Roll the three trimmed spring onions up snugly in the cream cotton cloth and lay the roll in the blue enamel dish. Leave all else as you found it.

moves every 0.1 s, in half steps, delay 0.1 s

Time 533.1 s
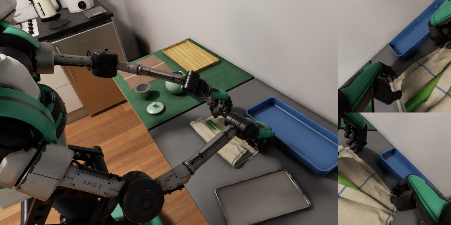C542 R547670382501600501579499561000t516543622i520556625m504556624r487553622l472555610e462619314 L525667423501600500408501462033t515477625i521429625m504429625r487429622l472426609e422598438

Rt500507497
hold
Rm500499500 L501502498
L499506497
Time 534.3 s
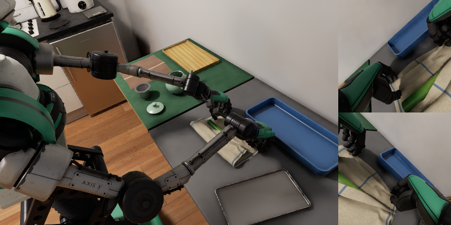C542 R547670382501600501579499561000t516543622i521556625m504555624r487552622l472555610e462618314 L524670422501600500408501462029t514476624i521431625m504431625r487433622l472431609e422599436

L498512499t502485497i500506499
Li500504499m500503499
L497510501t501495499i500504500m500503500r500502500l500502500
L496510500t500497499i500503500r500502500l500503500
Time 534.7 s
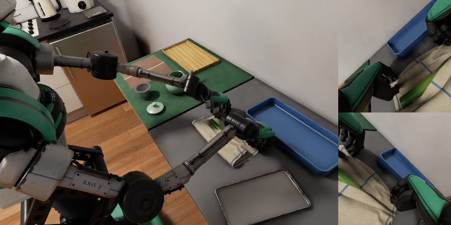C542 R547670382501600501579499561000t516543622i521556624m504555624r487552622l472555610e462619314 L524670422502600500408502462009t516460621i521437624m504435624r487436622l472434609e422600437

Lm500502500r500503500
L496510498t500497499i500502499m500502500r500503500l500503500
L494510498i500502500
hold
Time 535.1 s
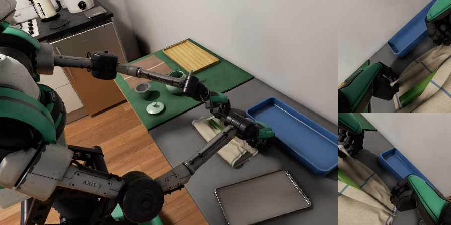C542 R547670382501600501579499561000t516543622i521556624m504555624r487552622l472555610e462619314 L524670422502600500408502462002t516457620i521441623m504438623r487439622l472437609e421600437

L496508500m500501501r500501500
Lt500499500i500501500l501501500
Lt500498500i500502500r500501500
Lm500501501r500501500l500502500
L496510500r500502500
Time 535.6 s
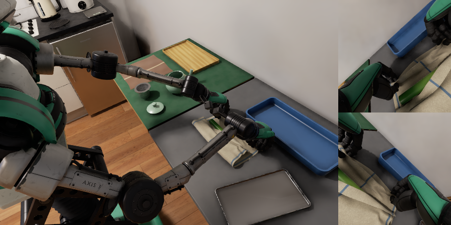C542 R547670382501600501579499561000t516543622i521556624m504555624r487552622l472555610e462619314 L523670422502600500408502462001t516456621i521442623m504440623r487441622l473439609e421600438

Lt500497499i500503499m500501500l500502500
Lm500501500r500502500
hold
hold
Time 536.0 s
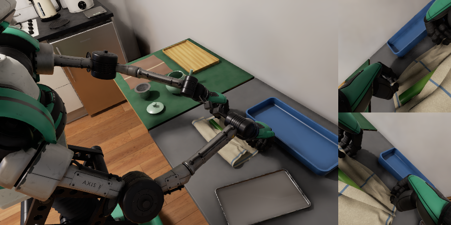C542 R547670382501600501579499561000t516543622i521556624m504555624r487552622l472555610e462619314 L523670422502600500408502462000t516456621i521442624m504442623r487443622l473441609e421600438

hold
L498508499
R499508497 L498506499
R499506497 L500504500
R499502497 L500500500
R497498497 L498496499
R495494496 L496492498499500502500
R493486497 L494486498
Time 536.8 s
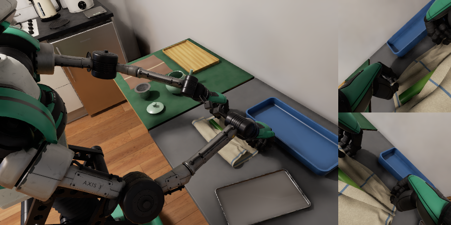C542 R547670381500600501580499561000t516543622i521556625m504555624r487552622l472555610e462619313 L523670421501600500408501462000t516456621i521442624m504442624r487443622l473441609e421600438

R489482495 L491484496e498490514
R491484496 L491486496e500490515
R493490495 L494490498e499496508
L496498498e499500502
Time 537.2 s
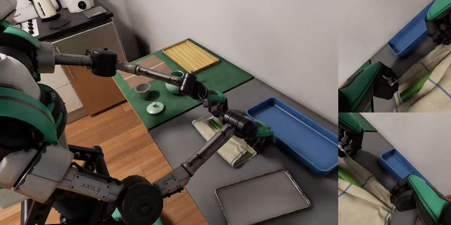C542 R545667381501600501580499561000t516543622i521556625m504555624r487552622l472555610e461619311 L521667421501600500408501462000t516456621i521442624m504442624r487443622l473441609e420599441

hold
hold
hold
hold
R496494498 L496496498
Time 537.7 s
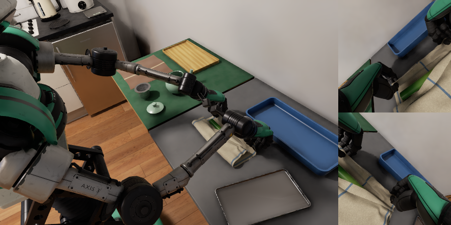C542 R545666380500600501580500561000t516543622i521556625m504555624r487552622l472555610e461619310 L521667420501600500408501462000t516456621i521442624m504442624r487443622l473441609e420599441

R491488496 L493490497
R484482491 L488486493
R480478487 L483482488
R474480485 L477484488
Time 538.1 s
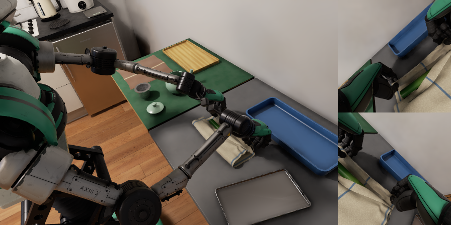C542 R542664379500600501580499561000t516543622i521556625m504555624r487552622l472555610e460620308 L519665419501600500408501462000t516456621i521442624m504442624r487443622l473441609e419598443

R470488483 L475488487
R470496483 L474494485
R470500483 L472496484
R472502484 L472498484
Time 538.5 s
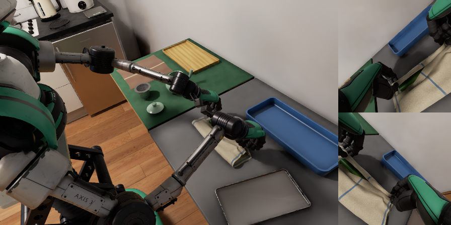C542 R536662376500600501580499561000t516543622i521556625m504555624r487552622l472555610e457622302 L514663416501600500408501462000t516456621i521442624m504442624r487443622l473441609e417599447

R473504486500500500500 L474498485
R473504486 L474500485
R476502485 L473500486
R477502488 L475500487
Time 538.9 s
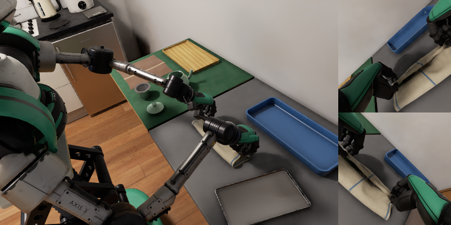C542 R531662372501600501580499561000t516543622i521556625m504555624r487552622l472555610e453623297 L508663413501600500408501462000t516456621i521442624m504442624r487443622l473441609e414600450

R479502489 L479500489
R484502491 L484500491t500497499e499498506
R490502493 L490500493
L494500498m500501500
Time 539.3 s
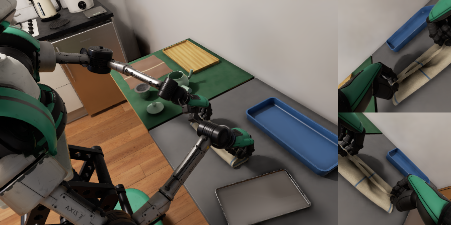C542 R527663370501600501580499561000t516543622i521556625m504555624r487552622l472555610e451624293 L505663411501600500408501462000t516456621i521442624m504442624r487443622l473441609e412601452

hold
Ll500501500
hold
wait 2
R498498499t500502499i500498499m500502500r500504500l500503500 L496500498t500502500i500501500m500498500r500498500l500497500
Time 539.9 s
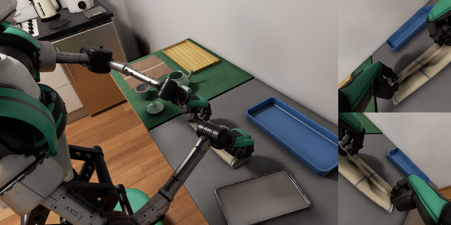C542 R527663370500600501580499561000t516543622i521556625m504555624r487552622l472555610e450624293 L504663411501600500408500462000t516456621i521442624m504442624r487443622l472442609e412601452

R494498498t499492501i500505500m500508501r500509500l500508500 L494498498t499510503i500496501m500494501r500493500l500493500
R491498496t499485502i500509500m500511501r500508499l500512500 L493498497t499516504i500492502m500492502r500490500l500492500
R491498496t499485502i500510501r500510500 L491498496t499514503m500493501l500492500
R491496496i500506501r500507500l501507500 L491498496
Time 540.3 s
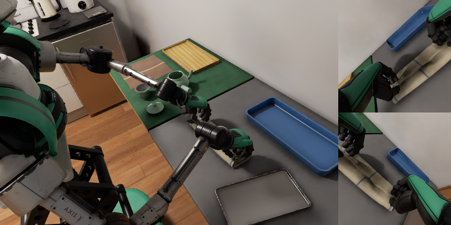C542 R525663369500600501580499561015t515533623i521562625m504564625r487560621l472564610e450624292 L503663410501600500408501462016t515467624i521436625m504436625r487436622l472435609e412601452

R493494497 L493494497
R494490498500498500500 L496488498
R499486506500492500500 L503484499500506500500
R505482513501484498500 L512482497501514498500
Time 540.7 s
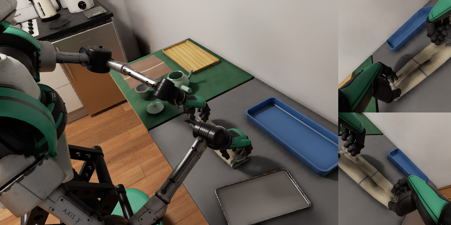C542 R524661369500600501579499561025t515527624i521566625m504566625r487566621l473569610e449624291 L502661410501600500407501462023t515472624i521434626m504433625r487433622l472431609e411601453

R506488522501476498500 L520488493501526498500
R508496527503468499500 L524496491501532498500
R508500527503466499500 L524502491501534498500
R507502525503468499500 L524502491500532496500
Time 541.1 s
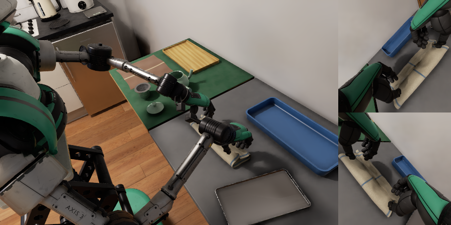C542 R526659374501600502566498575025t515527624i521566625m504566625r487567621l473569610e453622292 L506659408502600501402502480024t515472624i521434626m504433625r487433622l472431609e412599454

R505500519503476499500 L518500494499524497500
R503500512501486498500 L511500496501516498500
R500500504501494498500
hold
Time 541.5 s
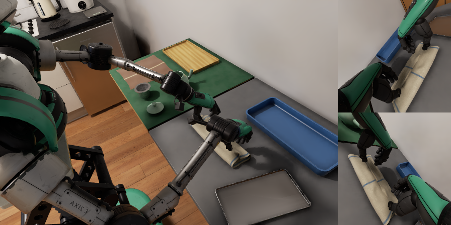C542 R527660377502600503554497584025t515527624i521566625m504566625r487567621l473569610e456621295 L509660407503600500400503496024t515472624i521434626m504433625r487433622l472431609e413598453

R500498500
hold
R500500500499500502500i500501500m500501500r500501500 Lt500501500i500499500r500499500l500499500
R502500501498502504500 L501498503498498504500
R504498502495504507500t500497500i500503500m500504500r500504500l500503500 L502498505497496507500t500503500i500498500m500498500r500498500l500498500
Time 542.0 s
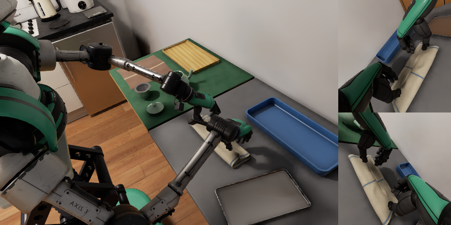C542 R527660377502600503553496585025t515527624i521567625m504566625r487567621l473569610e456621295 L509660407503600500400503496024t515472624i521434626m504433625r487433622l472431609e413598453

R509498499491508511500 L505498509494492513500t500504500i500497500m500497500r500497500l500497500e514486493
R513496501489510515500i500503500l500503500 L506498511492490518500t500502500i500498500r500498500l500498500
R514496502488512519500t500496500i500504500m500503500r500504500l500504500 L510496513491488520500t500504500i500495500m500496500r500496500l500495500
R514496502486514518500i500503500r500503500 L510496513491486522500t500502500i500498500m500498500r500498500l500498500
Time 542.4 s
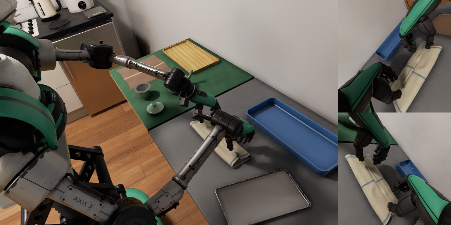C542 R528659377494600498557505582031t515524624i521570625m504570625r487570621l473572610e459619299 L510659408495600497401494491030t515476624i521431626m504431625r487430622l472428609e415596452

R515496500485514520500t500495500i500505500m500505500r500505500l500505500 L508494512491486522500t500506500i500494500m500494500r500494500l500494500
R515496500485514520500t500497500i500502500m500503500r500502500l500502500 L507494514491486522500t501502500i500499500m500498500r500498500l500499500
R514496502485514520500t500494500i500505500m500506500r500505500l500505500 L507496514491486522500t501507500i500494500m500494500r500494500l500494500
R515496500486514518500t500497500i500502500m500502500r500502500l500502500 L507498514492486523500t500502500i500499500m500499500r500499500l500498500
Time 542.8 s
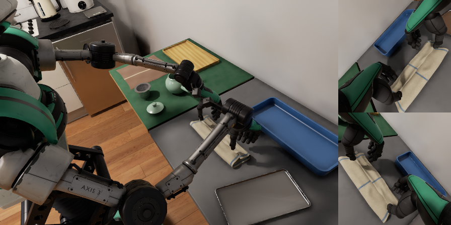C542 R531659377479597488563522574040t515520624i521574626m504574625r487575621l473577610e465615307 L511658411479597488404478482039t515480624i521426626m504426625r487425622l472424609e420594447

R515496500486512518500t500494500i500506500m500506500r500506500l500506500 L509498515492488523500t500507500i500493500m500494500r500494500l500493500
R513500499486512518500t500498500i500502500m500502500r500502500l500502499 L508500512491488520500t500501500i500498500m500499500r500498500l500499500
R511508500488510517500t500495500i500505500m500505500r500505500l500505499 L505510509492490518500t500505500i500494500m500494500r500494500l500495500
R506516501491506511500 L501518507496494515500
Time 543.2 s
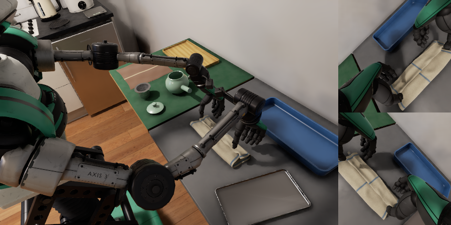C542 R533658377465592481566539565050t515514624i521579626m504580625r487580621l473582610e470609317 L512658413466591479411461475049t515485624i521421626m504421625r487421622l472418609e425591438

R502524501492502508500l500503500 L501526503497498512500
R500530500493500506500 L500530500m500499500
R494526498 L493526495498500504500t500501500
R488514493 L489516495
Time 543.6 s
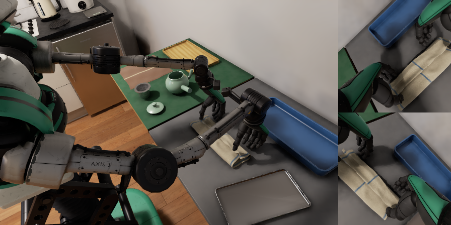C542 R534663377457587477564547560056t514511624i521582626m504582625r487583621l473585609e472605324 L512663414458587475416453475055t515488624i521418626m504418625r487417622l472415609e429590426

R482506490500500500500 L486506492e490506535
R482498490 L482498492e484508552
R484490491503500497500 L483488493502500494500e482506558
R488482493506502492500 L487480494504498491500e479506559
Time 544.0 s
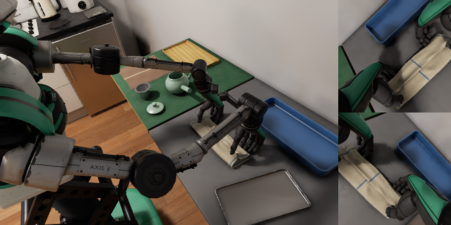C542 R531665375457587476564548560056t514511624i521582626m504583625r487583621l473585609e470608320 L509665412458587475416452475056t515489624i521417626m504418625r487417622l472415609e427591431

R490478493507502490500 L489478495504498491500
R490484493508500492500 L489484495502498490500
R495490496 L493490497
hold
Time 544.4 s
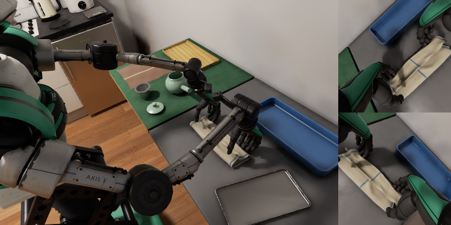C542 R529661374463591481567541562056t514511624i521582626m504583625r487583621l473585609e468612313 L507661411464590477413459472056t515489624i521417626m504418625r487417622l472415609e423592442

R499498502
hold
R498498499 L499498497
R492496494502502494500 L492494494502500494500
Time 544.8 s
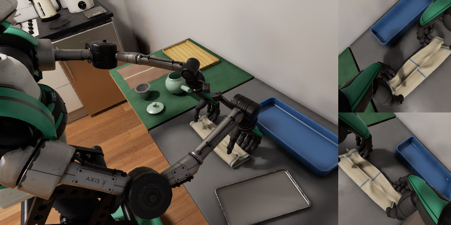C542 R529661374463591481567540562056t514511624i521582626m504583625r487583621l473585609e468612312 L507661411465591477413459472056t515489624i521417626m504418625r487417622l472415609e422592443

R482494490506502492500 L484492491505500489500
R474496485509502489500 L473494486506498485500
R471498481513502486500e468522438 L468498484505498483500
R469502480513502484500e465520435 L468502482506498481500
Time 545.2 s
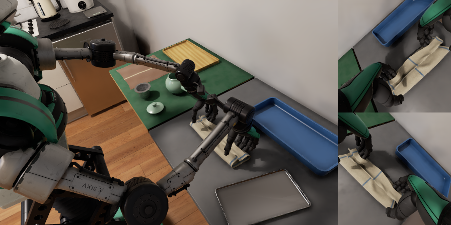C542 R526660372467593485570534563056t514511624i521582626m504583625r487583621l473585609e464616306 L504660410471593479411466471056t515489624i521417626m504418625r487417622l472415609e419593449

R468504482513502486500 L468502482506498481500
R470504483513502486500 L468504482507498483500
R470506483513502486500 L470506483507498483500e480504522
R470506483513502486500 L470506483505498483500
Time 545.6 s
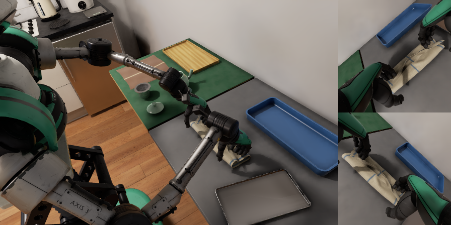C542 R520661369478597495574520564056t514511624i521582626m504583625r487583621l473585609e456620293 L498661406485597484407480468056t515489624i521417626m504418625r487417622l472415609e413595456

R468508482511502485500 L468506482505498483500
R470508483510502487500 L468508482504498485500
R470510483509500489500 L470508483504500485500
R474514485508500491500 L473514486505500489500
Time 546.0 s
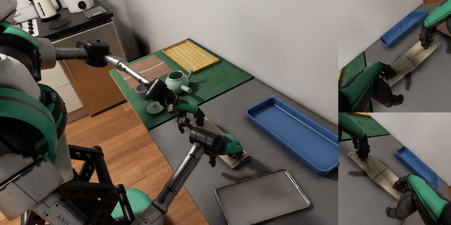C542 R514663365489599504576506564057t514511624i521582626m504583625r487583621l473585609e447622283 L492662402498599488406493466056t515489624i521417626m504418625r487417622l472415609e409597459

R476518485508502492500 L476518485504498491500
R477522488 L480522487
R479522489501500498500 L479522489501500498500
R477514488 L477512488e496504500
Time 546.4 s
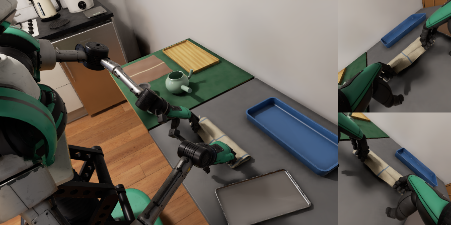C542 R509666362494599509577499564057t514511624i521582626m504583625r487583621l473585609e440622276 L487666399505599490406501465056t515489624i521417626m504418625r487417622l472415609e406600459

R475500487 L473500486e497498503
R479476489 L481476490e499490508
R486456492 L486458492e502486510
R493458497 L493456497
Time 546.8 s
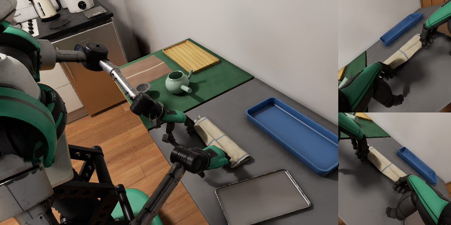C542 R504666360495599509577498564057t514511624i521582626m504583625r487583621l473585609e437621272 L483666397505599491406501466056t515489624i521417626m504418625r487417622l472415609e405600460

R498470499 L498468499
R500484500 L500484500
hold
hold
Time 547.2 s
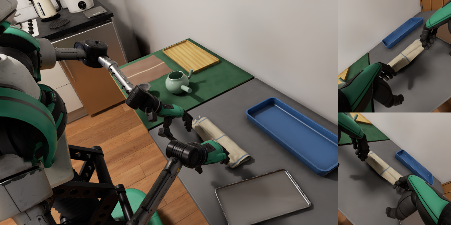C542 R503660359495599509577498564057t514511624i521582626m504583625r487583621l473585609e438619271 L482659396505599490406501465056t515489624i521417626m504418625r487417622l472415609e406598461

hold
R498498510500502500500t501495500i500505500m500505500r500505500l500505500 L497492512502502501500t500495500i500504500m500505500r500505500l500505500
R496496520499504497500t501489500i500511500m500511500r500511500l500507499 L494482528503504499500
R490492539498506495500t500485500i500515500m500515500r500515500l500510497 L491466553504508500500i500504500m500505500r500505500
R485490555496510494500t500485500i500514500m500515500r500515500l500510496 L486454572506510501500t500497500m500501500
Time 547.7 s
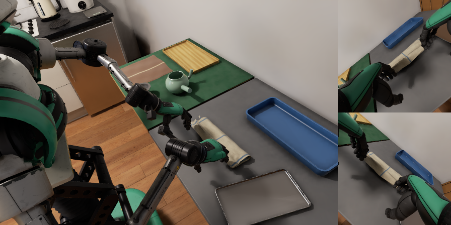C542 R503659361495600509578498563066t515507624i521587626m504587625r487588622l472590609e438620272 L481658399505600492406502467050t515485624i521420626m504421625r487420622l472419609e404597464

R483488565494512493500t500490500r500509500l499511495 L483444586508512501500t500493499i500504499m500502499e449450559
R484488567494512493500i500504500r500505500 L481442590508514501500t500499500i500502500m500501500e443444556
R485488565496512494500 L482444588508514501500t500501500e439446550
R486490559496512494500l500502499 L483448580508512501500
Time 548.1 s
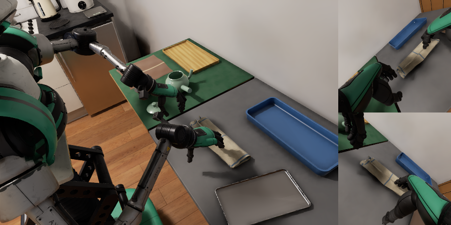C542 R500657373500600505582497557096t515491624i521602626m504602625r487602622l472600605e440626283 L478647416504600497403503475041t515480624i521424625m504424625r487423622l472420609e394588475

R487492545496508494500 L487460560506510501500m500499500
R492496529497504497500 L492474538
R497498512 L497488518502502501500
hold
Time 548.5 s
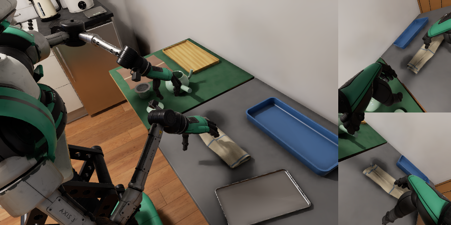C542 R497655383504600503585495552095t515491624i521600626m504602625r487603622l472602604e441630293 L475638429504600500402504482044t515483624i521424626m504423625r487423622l472420609e384581481

R500500500
hold
hold
hold
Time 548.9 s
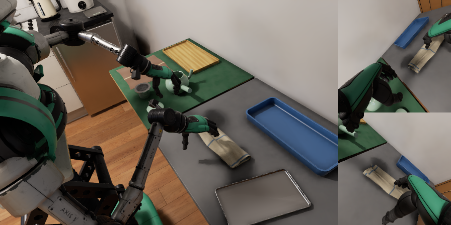C542 R498655384504600503585495552095t515491624i521600626m504602625r487603622l472602604e441630294 L475638430503600501402503482045t515483624i521424626m504423625r487423622l472420609e384580481

B503500500
B510500500
B519500500
B527500500
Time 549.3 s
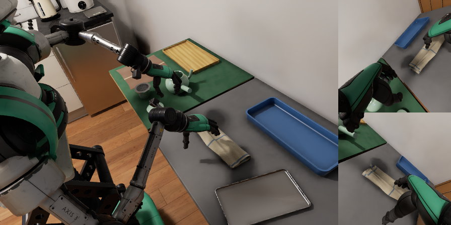C542 R499655384505600503585495552095t515491624i521600626m504602625r487603622l472602604e442630295 L476637431504600501402504482045t515483624i521424626m504423625r487423622l472420609e385580482

B531500500
B531500500
B526500500
B517500500
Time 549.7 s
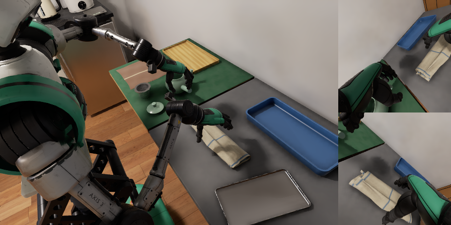C542 R512656391504600502585495552095t515491624i521600626m504602625r487603622l472602604e453630300 L489638437503600501402503482045t515483624i521424626m504423625r487423622l472420609e396580487

B507500499
hold
hold
hold
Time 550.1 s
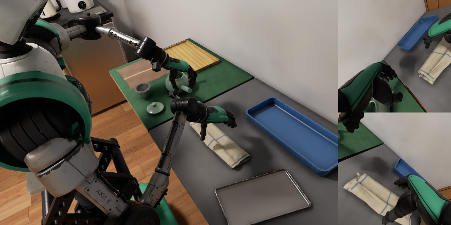C542 R514655391504600503586495552095t515491624i521600626m504602625r487603622l472602604e457630302 L491638438503600501402503482045t515483624i521424626m504423625r487423622l472420609e400580489

hold
hold
hold
hold
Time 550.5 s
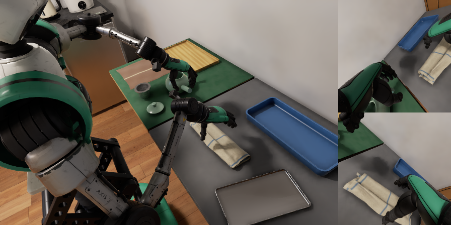C542 R514656392504600503586495552095t515491624i521600626m504602625r487603622l472602604e457630302 L491638438503600501402503482045t515483624i521424626m504423625r487423622l472420609e400580489

R501512503
R504528506
R504542506500498500500
R505546504
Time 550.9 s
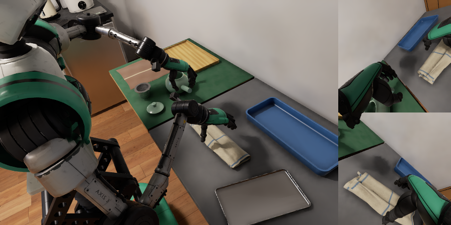C542 R514659392504600503585495552095t515491624i521600626m504602625r487603622l472602604e456631303 L491638438503600501402503482045t515483624i521424626m504423625r487423622l472420609e400580489

R504546502
R500540500t500503500i500501499m500497500r500497500l500498501
R498530499t500509500i500496499m500491500r500492500l500494503
R500518500t500512500i500492499m500488500r500488500l500491504
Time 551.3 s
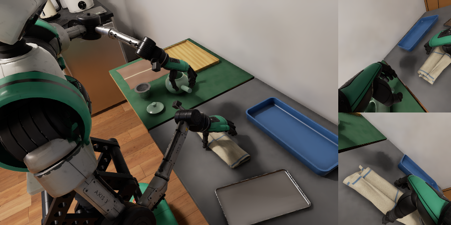C542 R515668393504600503585495552092t515494624i521599626m504601625r487601622l472600604e454631303 L491638438503600501402503482045t515483624i521424626m504423625r487423622l472420609e400580489

R500508500t500511500m500488500r500488500l500492504
Rt500514500i500491499m500488500r500488500l500491503
Rt500514500i500488500m500488500r500488500l500490501
R503508499t500515500i500487500m500488500r500488500l500489500
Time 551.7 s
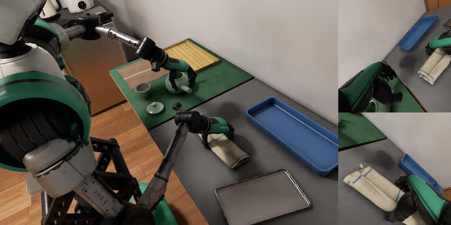C542 R514669393504600503585496552071t515502624i521589625m504586625r487586622l472588610e454632303 L491638438503600501402503482045t515483624i521424626m504423625r487423622l472420609e400580489

Rt500515501i500487500m500488500r500488500l500492499
Ri500488500m500488500r500488500l500491499
Rt500503501i500488500m500497500r500487500l500488500
Rt500510501i500498500m500498499r501498499l500498500
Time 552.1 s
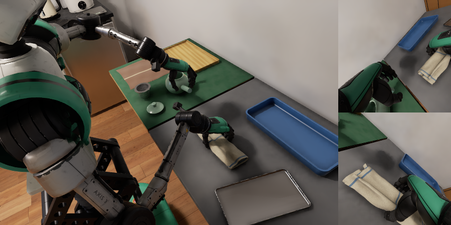C542 R515669393504600503585495552062t515501624i521578626m504577626r487576623l472575609e454632303 L491638438503600501402503482045t515483624i521424626m504423625r487423622l472420609e400580489

Rt501524500i500493499m501496498r501496499l500502500
Rt501536497i500488497m501493498r501498499
Rt502537496i500486497r500495499
R500508500m500492498
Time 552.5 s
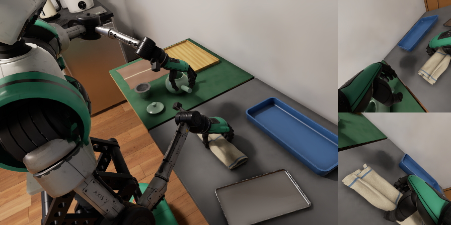C542 R515669393504600503585496552061t515501624i521578626m504577626r488576622l472575609e454632303 L491638438503600501402503482045t515483624i521424626m504423625r487423622l472420609e400580489

hold
Rt502532494i499485497m500491498r500496499l500497500
Rt501518495i499487498m500489499r500497499l500492500
Rt501514496i500488498m500490499l500489500
